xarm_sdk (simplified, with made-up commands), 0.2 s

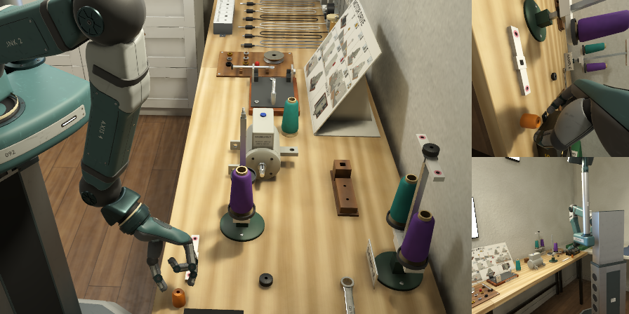R 439 71 53, 43 -36 -83, 65 76 0, 23, tips 15 20 124, 15 73 125, 6 43 74. Base. Camera 914 -401 848, -46 65 -60, 81 58 0
arm.set_servo_cartesian([439.4, 70.5, 53.4, 179.8, 34.1, 139.1])
arm.set_gripper_position(205)
arm.move_thumb(15.2, 20.2, 124.3)
arm.move_index(15.1, 73.5, 125.4)
arm.move_middle(6.2, 43.3, 74.4)
base.move(0.0, 0.0, 0.0)

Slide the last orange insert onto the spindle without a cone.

arm.set_servo_cartesian([443.2, 67.1, 33.3, 179.8, 34.1, 138.9])
arm.move_thumb(15.3, 19.9, 124.3)
arm.move_index(14.6, 73.1, 125.6)
arm.move_middle(6.1, 43.5, 74.9)
base.move(0.2, 0.0, 0.0)
